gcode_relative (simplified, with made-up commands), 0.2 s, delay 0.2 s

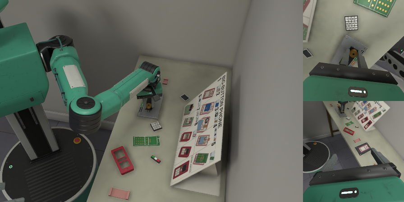R 593 -58 297, -12 79 -61, 83 42 37, 110. L 298 534 62, 0 -1 -100, -30 -95 1, 25. Base. Camera 1100 133 1126, -58 30 -76, 46 89 0

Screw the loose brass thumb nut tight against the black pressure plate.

T2 G91 G1 X-0.3 Y-0.1 Z0.4 A0.0 B0.0 C0.0 S36.8
